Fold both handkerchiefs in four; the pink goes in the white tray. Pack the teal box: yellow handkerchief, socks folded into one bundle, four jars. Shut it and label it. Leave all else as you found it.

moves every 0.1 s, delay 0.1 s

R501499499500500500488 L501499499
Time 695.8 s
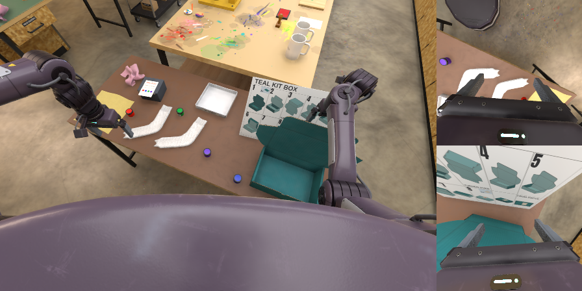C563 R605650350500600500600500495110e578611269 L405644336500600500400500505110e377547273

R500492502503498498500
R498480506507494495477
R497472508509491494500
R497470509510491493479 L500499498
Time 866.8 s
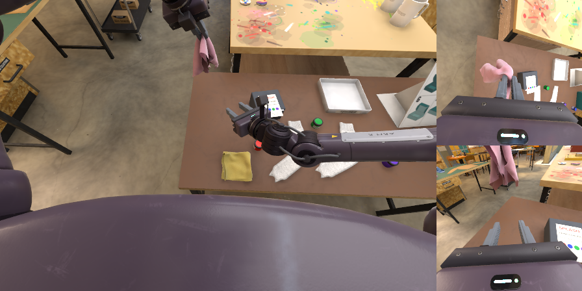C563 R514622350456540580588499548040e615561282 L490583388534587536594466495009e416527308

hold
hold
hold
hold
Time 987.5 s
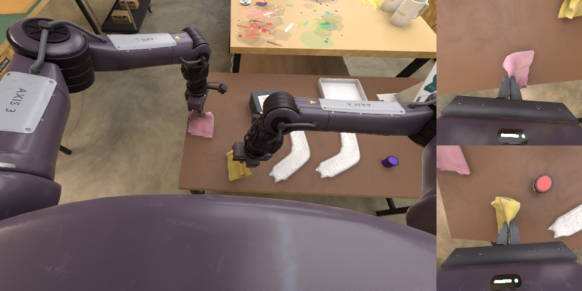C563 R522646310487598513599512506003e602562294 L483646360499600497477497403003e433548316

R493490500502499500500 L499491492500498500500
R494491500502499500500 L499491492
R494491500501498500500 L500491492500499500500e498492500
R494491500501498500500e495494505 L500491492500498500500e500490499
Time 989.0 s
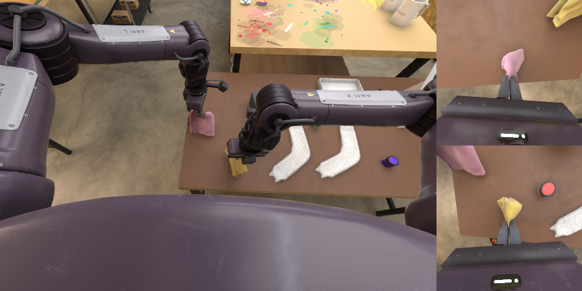C563 R518640311487598516599512509003e599559297 L483640355499600497481497402003e430543315

R499484499e500486500 L500484498e502486500
R499477499e500480500 L499477498e502480500
R499475499e500478500 L499474498e502478500
R500477499e500478500 L500476499e503479501
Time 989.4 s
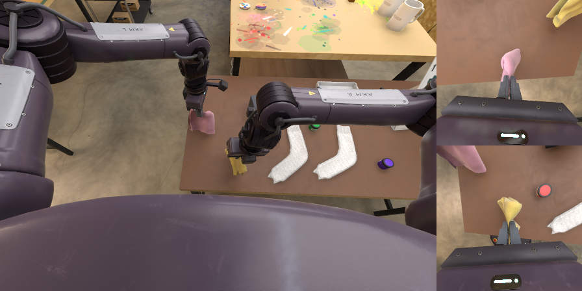C563 R518638311487598516599512509003e599559297 L483639355499600497481497402003e429542315

R500478499e500478500 L500477499e503480501
R500478499e500479500 L500478499e503480501
R500478499e500479500 L500479499e503480501
R500482499e500482500 L500482499e503483501
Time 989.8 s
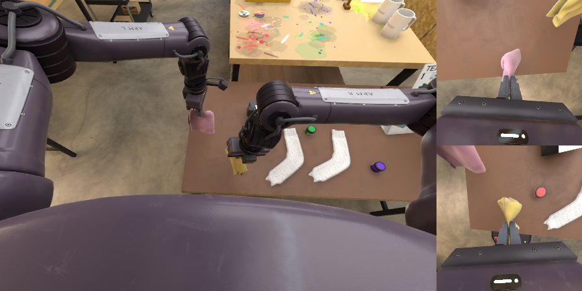C563 R518638311487598516599512509003e599558297 L483639355499600497481497402003e429542315

R499489499e500487499 L500489499e504488501
Re501496499
R500500499
L499500498
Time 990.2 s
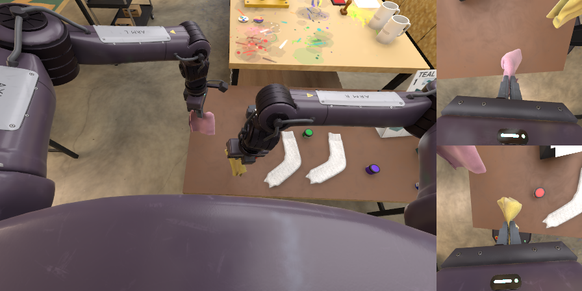C563 R518641311487598516599512509003e599560297 L484641355499600497481497402003e430543315

hold
hold
L498498500501492500500
L497497501501485500500
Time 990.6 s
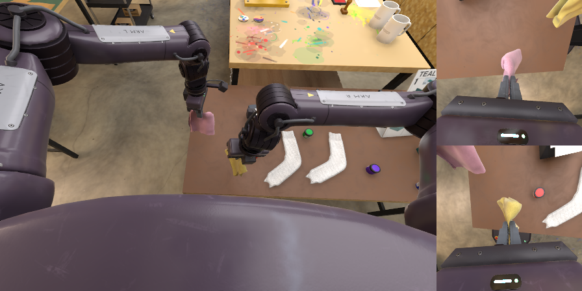C563 R518640311487598516599512509003e599560297 L483640356499600497485497401003e429543315

L497497500501483499500
L496497500502482500500
L496497501502482500500e498496500
L497496501502482500500e500492500
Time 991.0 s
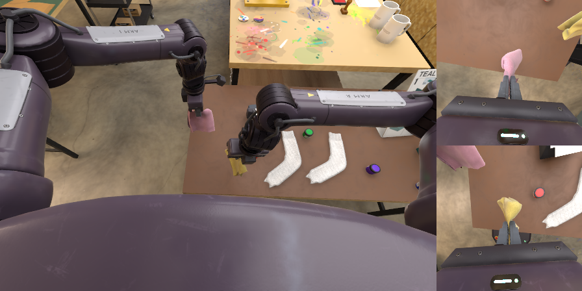C563 R518641311487598516599512509003e599560296 L482640356500600499512499401003e427544314

L497496501502482500500
L497497500502482500500
L497497501502482500500
L497497501501483500500
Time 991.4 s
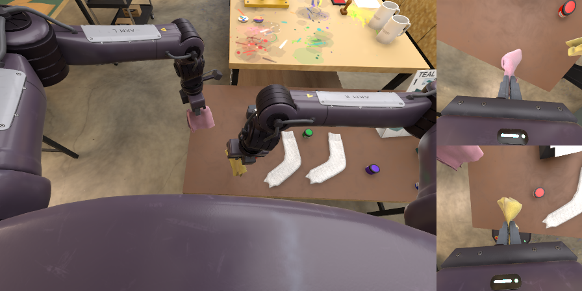C563 R518641311487598516599512509003e599560296 L481639357500600502539502408003e425544314

L497497500501483499500
L497497501502482499500
L496497501502482499500e498499499
L496497501502482499500e499493499
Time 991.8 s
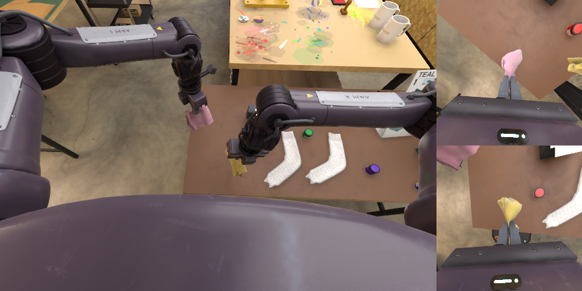C563 R518640311487598516599512509003e599560296 L479638358500600504562503422003e423544313

Re500499501 L497496501502483499500e499495501
L497496501501483499500
L497497500501482499500
L497498500502482499500
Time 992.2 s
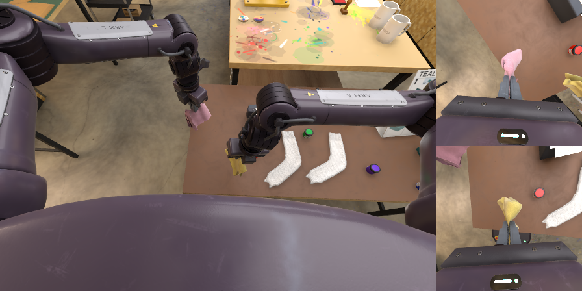C563 R518640311487598516599512509003e599559297 L478636359500600507581504442003e421543313

L497497501502483499500
L497497500501483499500
L497497500502482498500
L497497501502482498500
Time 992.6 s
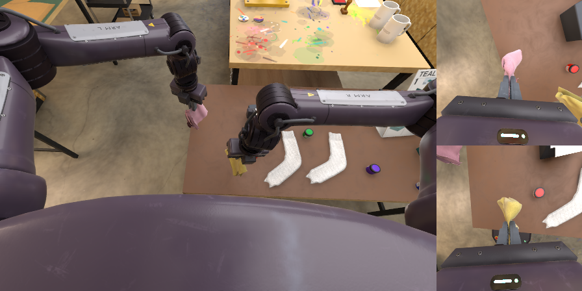C563 R518640311487598516599512509003e599559297 L477635360500600510594503466003e419544312

L496496501501483498500
L497496501502483498500
L497497501502482498500
L497498500501482498500
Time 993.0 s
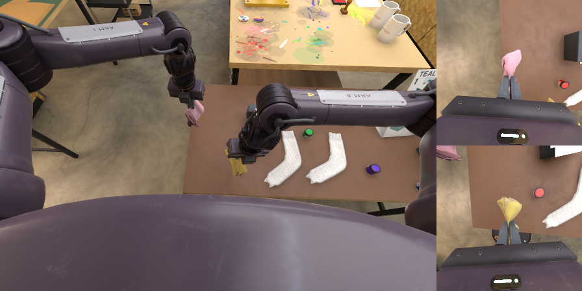C563 R518640311487598516599512509003e599559297 L475634361501599512600500492003e417545311

L497497501501483498500
L498497501502483498500
L497497500502482498500
L497496500502482497500
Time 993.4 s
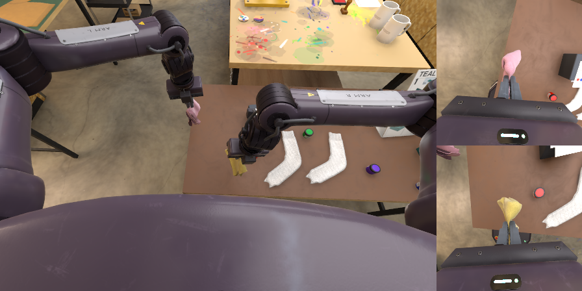C563 R518640311487598516599512509003e599559297 L474633361500599514598497519003e415546311

L497496501501483497500
L496497501501483497500e499499501
L497497501502482497500e499496500
Re500500500 L498497501502482497500e500493500
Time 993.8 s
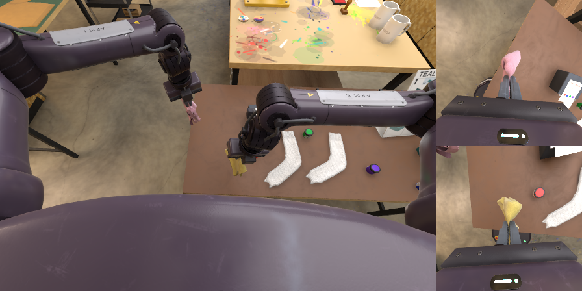C563 R518640311487598516599512509003e599560297 L473632363501599517589492545003e414546310

L497497500501483497500
L497496501501483497500
L497497501502483497500
L497498501502483497500
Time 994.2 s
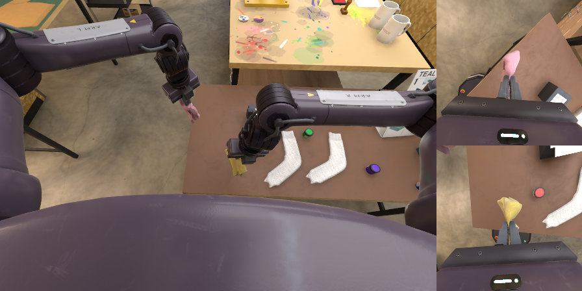C563 R518640311487598516599512509003e599559297 L471631363501598519574487566003e412546309

L497497500501483496500
L497496501501482496500
L497497501502482496500
L497498500502483497500
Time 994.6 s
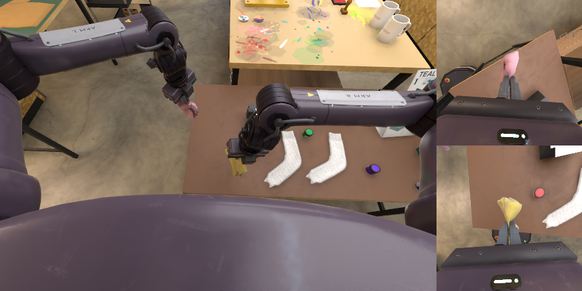C563 R518640311487598516599512509003e599559297 L470630364501598521552481583003e410547308

L497497500501483496500
L498496501501483496500
L497497501502483496500e498498500
L497497501502483496500
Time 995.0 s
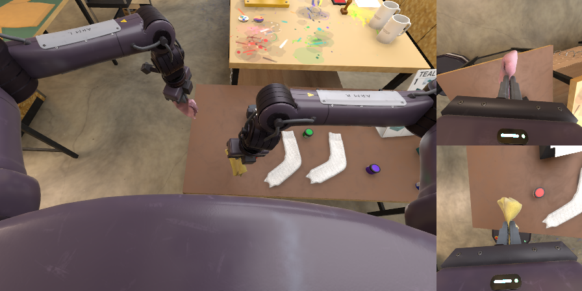C563 R518640311487598516599512509003e599559297 L469629365501597524528477593003e409547308

Re500500500 L497496501501483496500e500494500
L498497500501484496500e501493500
L499498500501490497500
hold
